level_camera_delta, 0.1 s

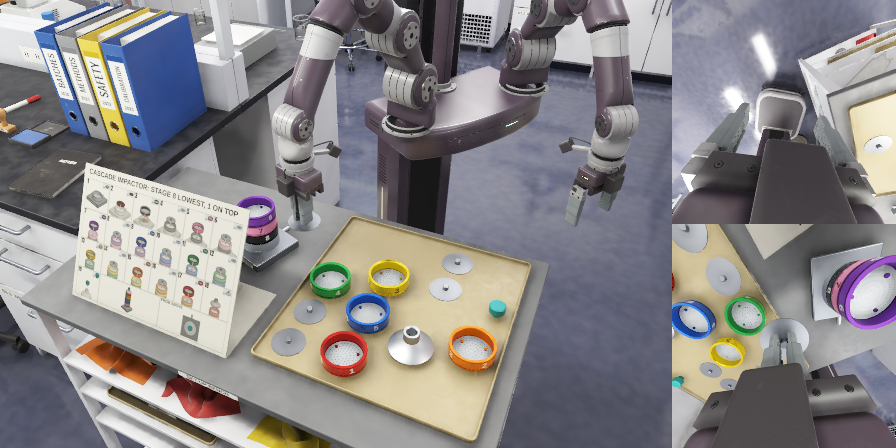R -99 725 947, 1 100 1, -70 0 71, 12. L 538 770 989, 0 100 0, -87 0 -49, 94. Base. Camera 877, -2 62 78, 100 4 0

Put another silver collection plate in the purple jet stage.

R455492527501512501495 L500500500500500500500 B500500500
